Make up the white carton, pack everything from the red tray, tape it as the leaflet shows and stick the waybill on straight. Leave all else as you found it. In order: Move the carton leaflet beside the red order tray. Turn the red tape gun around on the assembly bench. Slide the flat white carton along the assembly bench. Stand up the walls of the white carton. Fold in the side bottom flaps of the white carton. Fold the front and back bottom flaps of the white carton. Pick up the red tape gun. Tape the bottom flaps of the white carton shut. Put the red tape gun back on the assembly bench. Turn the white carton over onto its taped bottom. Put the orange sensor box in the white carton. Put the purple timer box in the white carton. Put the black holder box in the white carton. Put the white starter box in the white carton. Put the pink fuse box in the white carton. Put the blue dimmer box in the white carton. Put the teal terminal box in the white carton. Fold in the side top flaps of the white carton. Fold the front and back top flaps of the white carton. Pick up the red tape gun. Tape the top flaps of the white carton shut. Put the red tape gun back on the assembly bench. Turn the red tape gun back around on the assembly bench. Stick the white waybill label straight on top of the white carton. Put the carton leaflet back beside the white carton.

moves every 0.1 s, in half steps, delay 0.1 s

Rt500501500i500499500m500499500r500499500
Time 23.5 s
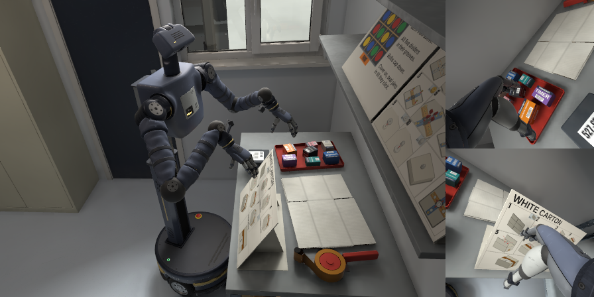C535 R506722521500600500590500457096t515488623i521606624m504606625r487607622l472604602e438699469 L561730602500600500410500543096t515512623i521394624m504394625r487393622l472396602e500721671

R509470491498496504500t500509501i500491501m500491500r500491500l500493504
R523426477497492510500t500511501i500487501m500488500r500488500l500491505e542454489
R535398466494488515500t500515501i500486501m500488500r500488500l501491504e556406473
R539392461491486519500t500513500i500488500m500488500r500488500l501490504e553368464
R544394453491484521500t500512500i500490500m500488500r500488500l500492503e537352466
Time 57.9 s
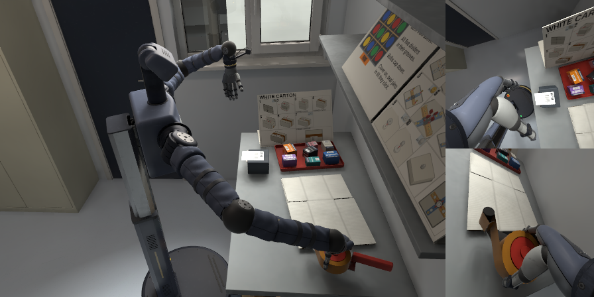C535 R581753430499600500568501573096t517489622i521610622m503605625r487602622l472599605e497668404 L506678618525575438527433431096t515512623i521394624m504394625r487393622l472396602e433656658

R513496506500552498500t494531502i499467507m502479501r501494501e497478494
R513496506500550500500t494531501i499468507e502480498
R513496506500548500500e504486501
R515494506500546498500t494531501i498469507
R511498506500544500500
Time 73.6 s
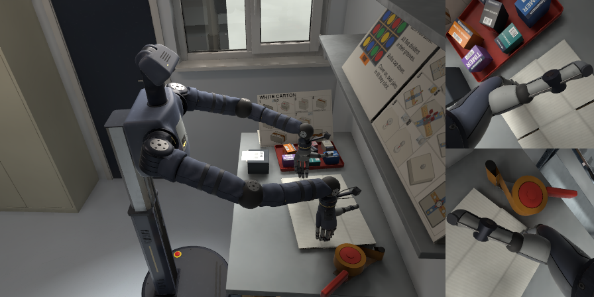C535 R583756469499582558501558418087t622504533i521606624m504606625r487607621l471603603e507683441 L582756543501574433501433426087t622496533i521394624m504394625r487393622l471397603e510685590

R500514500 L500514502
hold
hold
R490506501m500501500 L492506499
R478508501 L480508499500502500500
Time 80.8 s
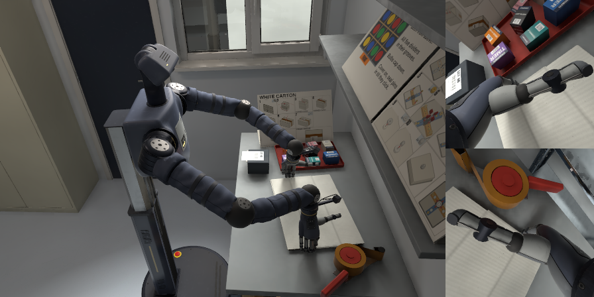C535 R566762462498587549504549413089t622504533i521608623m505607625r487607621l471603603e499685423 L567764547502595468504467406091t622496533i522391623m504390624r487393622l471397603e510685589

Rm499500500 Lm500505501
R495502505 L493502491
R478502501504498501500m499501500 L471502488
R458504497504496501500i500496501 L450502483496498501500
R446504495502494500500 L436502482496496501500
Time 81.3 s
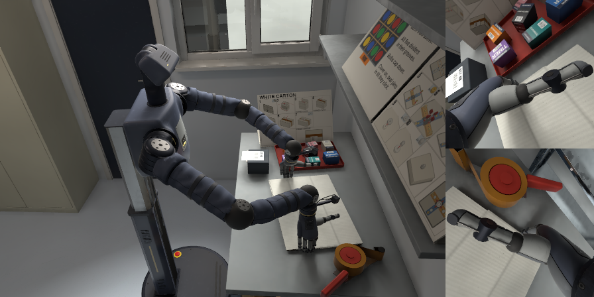C535 R563762461498587549505549413089t622504533i521609623m504607625r487607621l471603603e496685419 L562764546502595467505467406091t622496533i522391623m505390624r487393622l471397603e509686593

R444504495 L432502481496494499500
R442502495504496501500 L434502481e490506529
R440502494i500497501 L436502482e491504523
R438504496504500502500i500498501 L440502482e491506519
R434504496504502502500m500501500 L444502483498502502500
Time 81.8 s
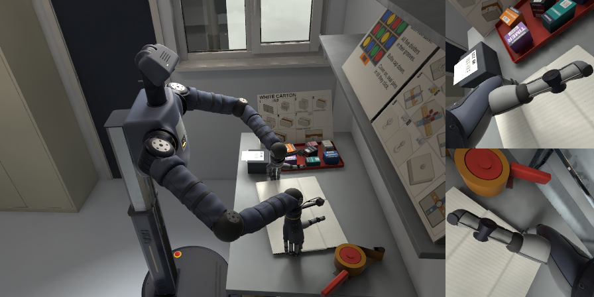C535 R548762458497587549507549413089t622504533i521608623m504607625r487607621l471603603e488684408 L546764543503594467507467406091t622496533i522391623m505390624r487393622l471397603e506687600

R432502495504504502500i500497501 L448502481498504502500
R432504493504506502500i500495502 L452502480496506501500
R439504488504506502500m499499501e464492467 L459502477496508501500
R444504483504506501500e464486467 L467502472498508502500
R448504477504508501500m499500501 L478502465498510502500
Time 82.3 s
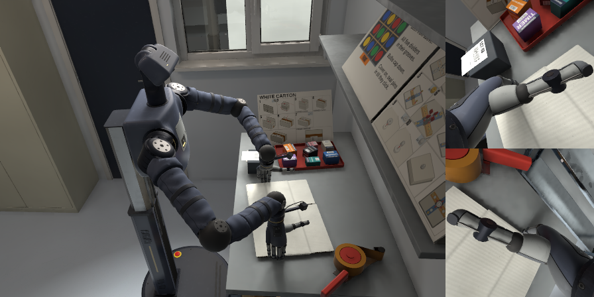C535 R533762455500587549502549413090t622504533i521609623m505608625r487607621l471603603e478683399 L535764539501595467502467405091t622496533i522391623m504390624r487393622l471397603e505689601

R453504472504510502500 L485502460496510501500
R457504470504510502500m499502500 L488502456496510501500
R460504469504510501500 L489502460496510499500
R472502466 L495500489
R491500463m499503500 L500498518492502501500
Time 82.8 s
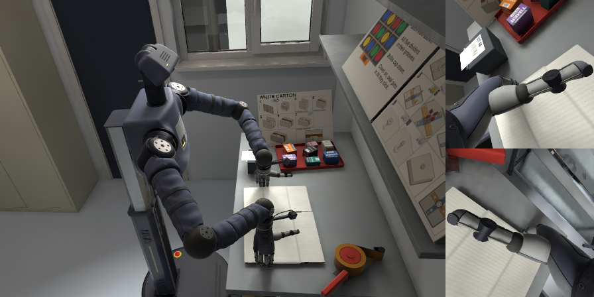C535 R523762446504587550495550413088t622504533i521607624m504606625r487607621l471603603e468679392 L532764532498594467494467406089t622496533i521392624m504392625r487393622l471397603e506690596

R508496471504500502500i500499500m499500500 L510490532480500501500m500502501
R520492484506500501500 L519482527467500502500e479486572
R533492494508500499500m500499500 L525480521461500503500e475486569
R539494493506500499500i500503499 L530482518459500503500
R545496492506500501500 L534488517461500503500
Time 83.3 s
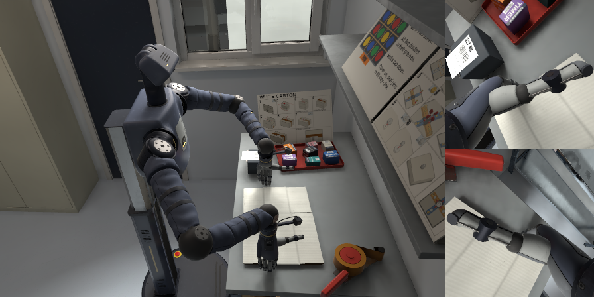C535 R530760441503584554495554416086t622504533i521603625m504606625r487607621l471603603e468678391 L538759538496580439495439421087t622496533i521394624m504394626r487393622l471397603e500688613

R549500494506500501500 L536492515464500501500
R545504498506500499500 L534498515468500500500
R533508496504500499500 L525504511474500501500
R517506496 L513504508
L504502502
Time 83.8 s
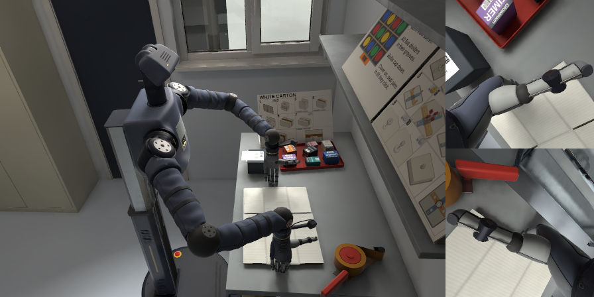C535 R538761440503582557495557418085t622504533i521604625m503605625r487607621l471603603e473680394 L544758540496565424496424436087t622496533i521395624m504395626r487393622l471397603e495690620

R500502500 L500502500500500500500
hold
hold
hold
Re496510501 Li500499500
Re490524503
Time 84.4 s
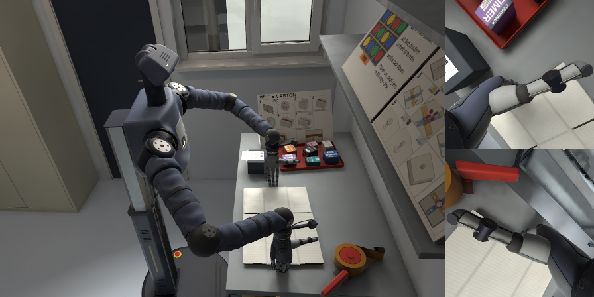C535 R538761440503582557495557418085t622504533i521604625m503604625r487607621l471603603e472681395 L544759540496565424496424435086t622496533i521395625m504395626r487393622l471397603e495690620

Re485536506
Re483540508
Re483538508 L500500498
Re485538510
Re484538512
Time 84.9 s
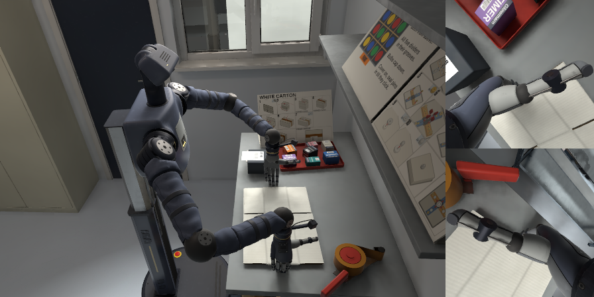C535 R539761440503582557495557418085t622504533i521604625m504604625r487607621l471603603e468690397 L544759540496565424496424435086t622496533i521396625m504395626r487393622l471397603e495690620

Re484540516
Re486538516
hold
hold
Rm500502500
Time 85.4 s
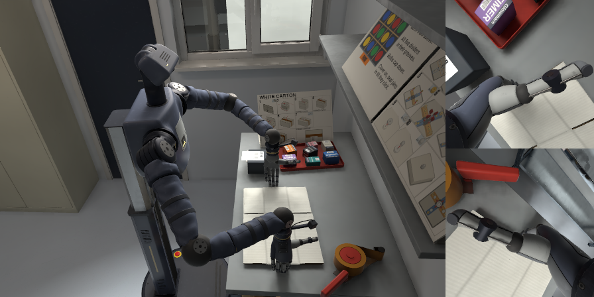C535 R538761440503582557495557418085t622504533i521604625m504604625r487607621l471603603e466697399 L544758540495565424496424435086t622496533i521396625m504395626r487393622l471397603e495690620

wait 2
R504500517 L500502484
R506500533 L498502467
R507500541 L499502460
R505496539 L501502464
R504482531i500497501m501495501 Li500502501m500503501
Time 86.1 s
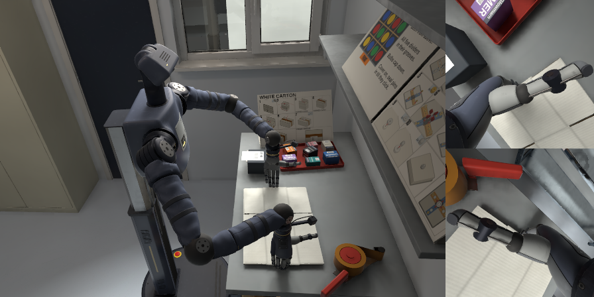C535 R539760445504583556495556417091t622504533i521610623m504611624r487609621l471603603e468699402 L544758535496566425496425434090t622496533i521392623m504391624r487393622l471397603e497690616

R503468521r500497501 L498506482i500503501m501503501
R504458515i500493503 L499506492
R502456512m500490502 L498506498490500501500
R502456512m500490502r500497501 L500506500
R502456512508498499500i500495502 L500504502m500502501e495498509
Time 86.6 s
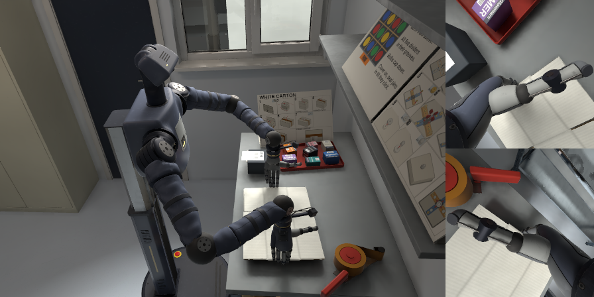C535 R539750446504583555495556417092t622504533i521611622m504612623r487610620l471603603e469696400 L545758535496566425497425434090t622496533i521391623m504391624r487393621l471397603e497690616

R502454516510498499500m500491502 L500502502i500502501
R501452520512500500500 L500500500
R503444527516500500500m500491502r500499500 L498496498
R502438534518500500500 L499490496
R502436545522498499500m500490502r500500501 L499488494488500500500m500504501
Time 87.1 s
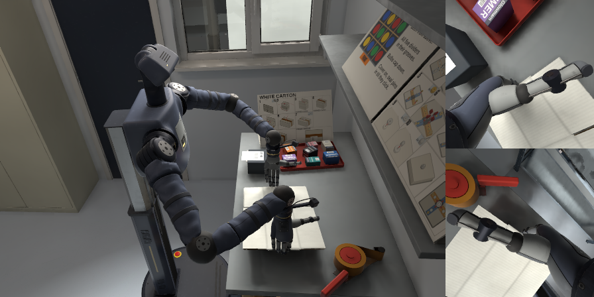C535 R540738449504579561495561421092t622504533i521610623m504611623r487610620l471603603e470693399 L545758537496566425497425434092t622496533i521390623m504388624r487393621l471397603e497689618

R502438551522498499500r500500501 L499484492478500501500m500508502
R503444553522498499500m500488503r500497501 L497484490467502502500i501502501m500514504
R503452555520498499500m500494502e515496508 L498484486460502501500i500504501m500513504
R503462555518498498500m500493503 L497488477455500502500
R503474557516498500500 L498490467451500502500
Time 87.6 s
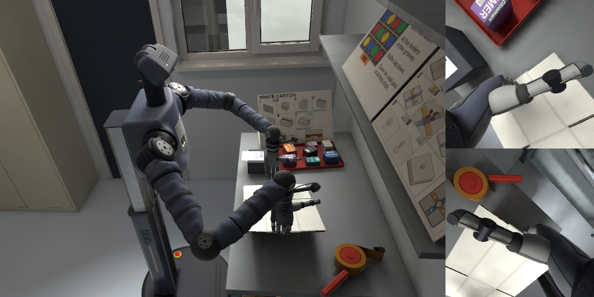C535 R540721457505572569496569428096t622504533i521615620m504618622r487614619l471603603e474690400 L545752538495550413498413450096t622496533i521395624m503371616r487393622l471397603e491690624

R502486559 L495494457449500502500
R504496561514498500500 L494498449445500503500
R506510565512496500500i500491505e516508516 L494502439441502502500m502529514
R507524569514496500500e516504514 L491508428437502504500
R507538573516498502500e514514518 L489514414431502505500
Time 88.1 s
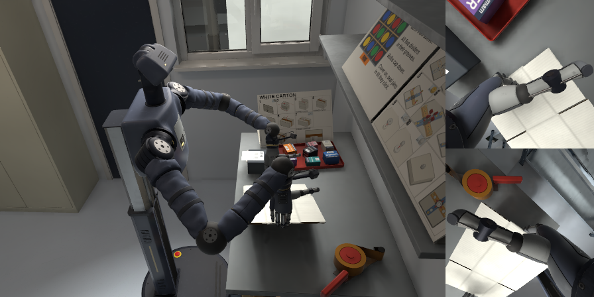C535 R540717465504575566497566425096t622504533i521619618m504622621r487616618l471603603e480688403 L545748536495526404498403474096t622496533i521398625m502369614r487393622l471397603e487694625

R509542554510500501500 L490520420431502505500
R506536529504502501500 L498512453441498502500i500498500m500504502
R497532524500502500500i500496502 L494506467449498502500i500499500m500503501
R495536522 L491508473456498500500m500504501
R498538516501500496500 L495510475462498499500i500502501
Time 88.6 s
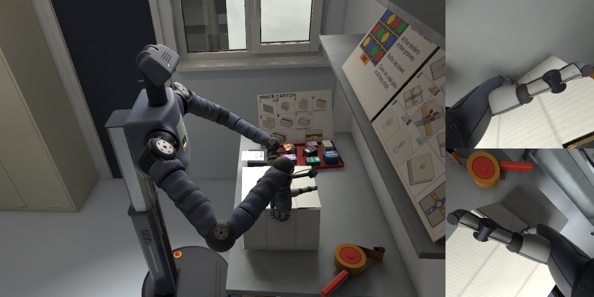C535 R541727474504574567495567426090t622504533i521608624m504610625r487607621l471603603e483693408 L544750522494480402501402520090t622496533i521394624m504390624r487393622l471397603e480712615

R496524498508498487500i500496501 L495506489479500489500
R489502478517498478500i500497501 L493496505499500478500m500502501e484500516
R482488469524498473500 L488490517510498473500m500501500
R480486469524496471500e418498447 L484488516510498473500i500501500m500502500
R480492467522496471500 L485490510510498471500
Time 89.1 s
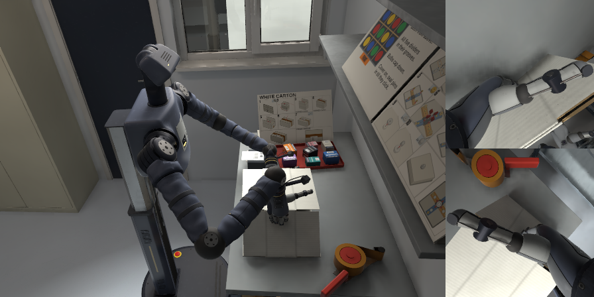C535 R539728470515562577511576436086t622504533i521604625m504607625r487607621l471603603e468694398 L541750523491478403484404524087t622496533i521396625m504393625r487393622l471397603e475713617

R483498461522494473500 L487492504512498471500i500499499
R486502456522492473500 L488490496512496473500
R484504454520492472500 L485488490510496473500
R482506455520492472500 L483488488510496473500
R481508459522492473500 L483486488510494473500
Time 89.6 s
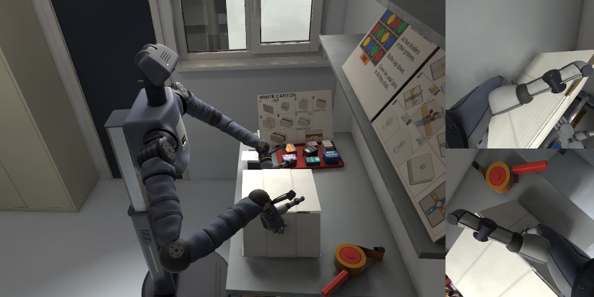C535 R535728460522544587533581451086t622504533i521604625m504607625r487607621l471603603e446684386 L538748522490489401461409515085t622496533i521399626m504394625r487393622l471397603e471711623

R485514464520490472500 L487484490510492473500
R486518466518486472500 L485482488510492473500
R488522468518486470500 L488478486510492473500
R488524468516486470500 L486478486510492473500
R488524468516486472500 L484478486510492471500
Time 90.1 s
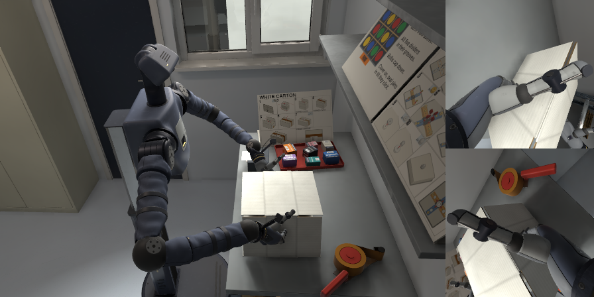C535 R530732451520520596560575472086t622504533i521604625m504607625r487607621l471603603e435677383 L534743519496501400437423502085t622496533i521399626m504394625r487393622l471397603e470708628

R488520470516486472500 L482480484508492473500
R487518478513488475500 L486482480507492477500
R489514489510492481500 L491486479507494481500e471536476
R495510505507494489500 L495490475504496488500e487526478
R500506516 L499494476e497520477
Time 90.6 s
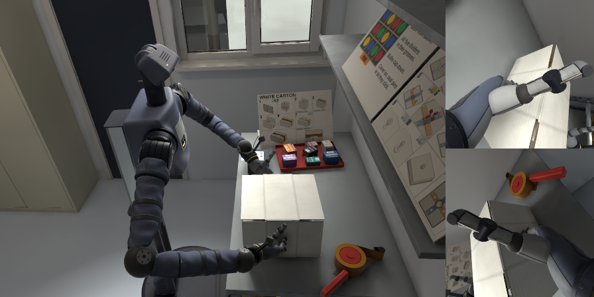C535 R528736445515507599575564484086t622504533i521604625m504606625r487607621l471603603e427691388 L531739515502507400424436493086t622496533i520397625m504393625r487393622l471397603e462716624

R499502520 L499496478m500502501e502514484
Li501501501m500504502
Lm500505502
Rm499499501 Lm500506502
Li500505502m500507502
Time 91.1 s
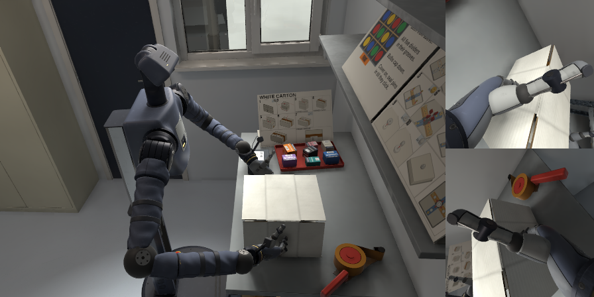C535 R528736446516508598576563483087t622504533i521604625m505608624r487607621l471603603e427691388 L532739514505509401423436490091t622496533i521392623m504389624r487393622l471397603e461718622

R498496516 L494492483494506501500
R502466518505496509500 L498460486495506507500
R507430523504496517500 L504426488496506516500
R515412528505496525500 L511412495497504524500
R516416532506498533500m500491503 L514416500498504532500i501503501
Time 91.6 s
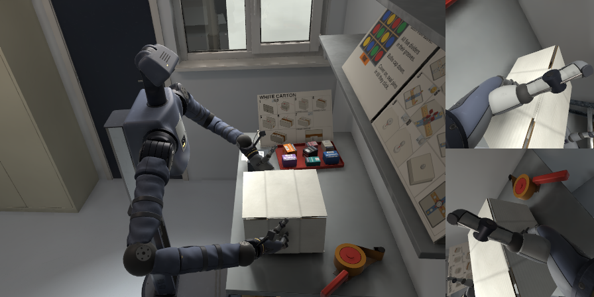C535 R530723448516510598566573482091t622504533i521605624m504614623r487607621l471603603e432678383 L534725515505511401433427488090t622496533i520393624m504389624r487393622l471397603e466714624

R518428533505498537500 L518426500499506536500e568450505
R520438531505500539500 L518436498499506538500
R522448529505500539500 L518446498499506538500i500502501
R524456529505500539500 L518452498499506538500i500501500
R524464531505498539500m500491502 L520460499499506538500
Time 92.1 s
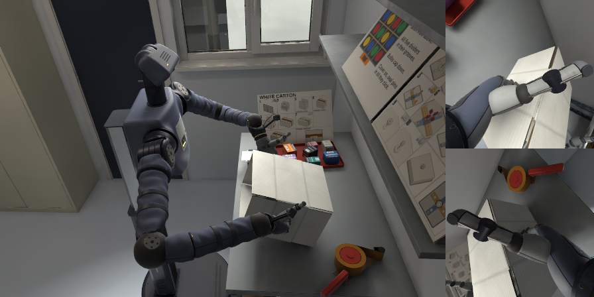C535 R536709452514516598536591480091t622504533i521606624m504614623r487607621l471603603e442674382 L540711518501517401461409484090t622496533i520393624m504390624r487393622l471397603e481703624

R524472531505498537500m500493502 L522468501499506538500
R526478532505500537500 L522476501499504538500i501503502m500507502
R526482532505500537500m500494502 L522480501501504538500
R526486530503500537500i500499500 L522482501501504536500i500505502
R526490530503500537500i500497501 L522486501499504536500i500504502
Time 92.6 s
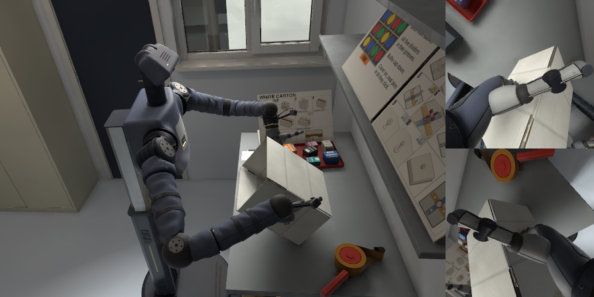C535 R543705456509521597503598479092t622504533i521606624m504615623r487607621l471603603e460683389 L547706521495522403493403478090t622496533i521393624m504390624r487393622l471397603e492695618

R526498530505500539500i500495502m499494502 L522494501499504538500i500503501
R524504529505500539500i500494502 L522500501499504538500
R524508529505502537500 L522502499499504538500
R524510529503502537500i500493502r500501500 L522504499499504538500
R524510529503502537500r500499500 L522504499499504536500
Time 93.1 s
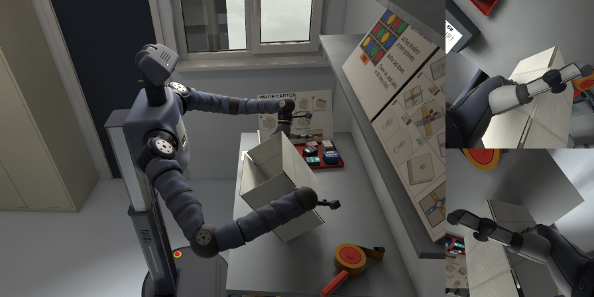C535 R549707461502523597469593479092t622504533i520606624m504615623r487608621l471603603e477685399 L553708525485524404527408473090t622496533i520394624m504390624r487393622l471397603e501690609

R525512527503502537500m500493502r500499500 L520508499499504536500
R525520527503502537500r500499500 L520514499499502538500
R523526527505502537500 L520522499501502538500
R521532527505502537500m500493502e554496553 L520526499501502536500
R521536525504502535500i501495502e550490553 L517530496500502534500
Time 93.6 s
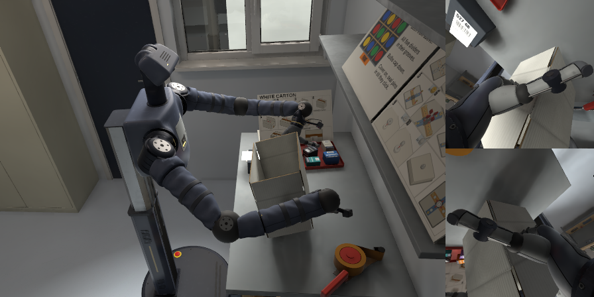C535 R554713465494521598442579479091t622504533i520605624m504614623r487607621l471603603e492685412 L558713527476524406552422467089t622496533i521393624m504390624r487393622l471397603e509685595

R516546520503502523500m500492502e531498542 L509542493497500524500
R508554517 L503552490e506502467
R500548514502504498500i500494502 L500544488e498504488
R498532512i500494502m500491503r500501500 L498528488493498495500m499505501e498508500
R501516510501504496500 L498514486m500505501
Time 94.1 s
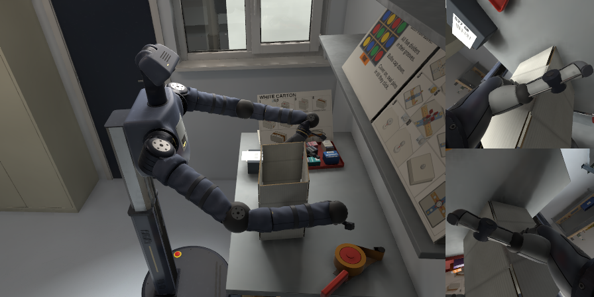C535 R555724466491520598435573479090t622504533i521605625m503614623r487608621l471603603e496686419 L559724528472522407559427465088t622496533i519395624m503393625r487393622l471397603e511683587

Li502500500m501502500
Ri501497501r500499501 L502504486m501501500
Rm502494502
Ri501498501 Lm501500501
R505502509r500499500 L501502490
R504500486504506497500 L504502515
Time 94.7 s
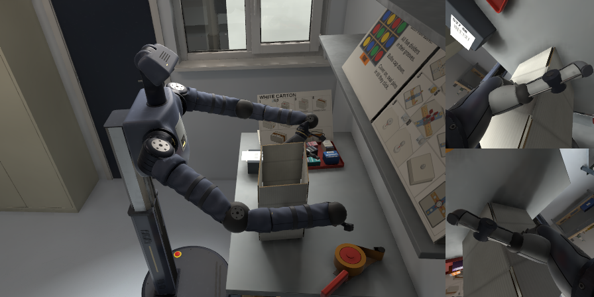C535 R554725466491521597435573478088t622504533i520602625m502611624r487608622l471603603e496686419 L559725528472523407559427465087t622496533i518396624m503393625r487393622l471397603e511684587

R501500460505502491500i501499500m502493502 L507502541491500495500i503500500
R494498451512492473500i500496501m499505499 L504498551481510477500i501498499
R489494458520480454500 L499492542471522458500
R486492468523472445500 L494490533466528449500
R487490472524470443500 L494490529464530449500
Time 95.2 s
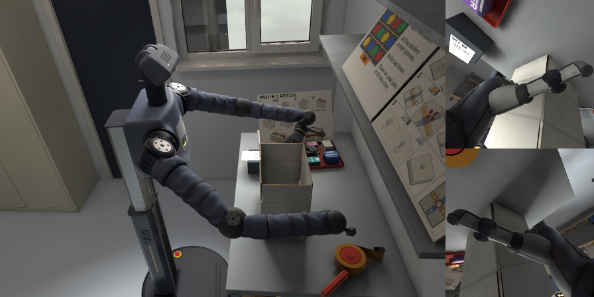C535 R553724456483512598462591483085t622504533i521595627m503613624r487607622l471603603e490687412 L559724539464513408534410474085t622496533i521399626m504393625r487393622l471397603e507686599

R487492474524470443500 L494492528466530449500
R489492474524470443500 L497492526466530449500
R489492476522470442500 L495490524468530448500
R489490478520470442500 L493488523471530446500e479506538
R488488482516468442500 L491488521475530444500
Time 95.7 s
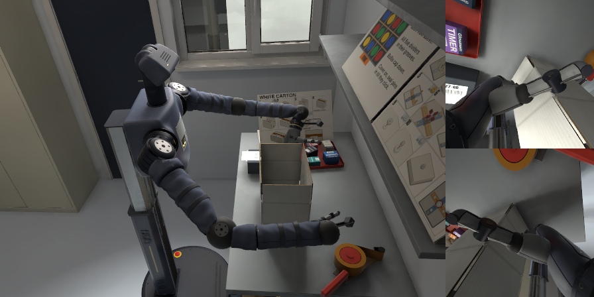C535 R549721449461507592516599499085t622504533i521594627m503613624r487607622l471603603e482689406 L557721546444509418483401501085t622496533i521399626m504393625r487393622l471397603e502690609

R488486484514470439500 L494488517477530445500
R488486486512470439500 L494488515477530445500
R488486484512470441500e473498478 L492486517477530445500
R486488486512470441500 L490486517477532443500
R485486488512470439500 L490486517479530443500
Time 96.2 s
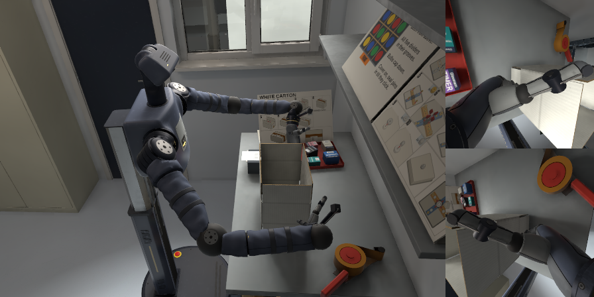C535 R545719445446522581560578518085t622504533i521595627m503613624r487607622l471603603e475690400 L555719550432524431444422528085t622496533i521399626m504393625r487393622l471397603e496692616

R485486492508470439500 L490486513483530441500
R487484494504472438500 L489486509486530440500
R484484496500472437500 L487486504488530440500
R484484498500472437500 L485484504488528440500e474506527
R482486498500472437500 L485484504488528438500
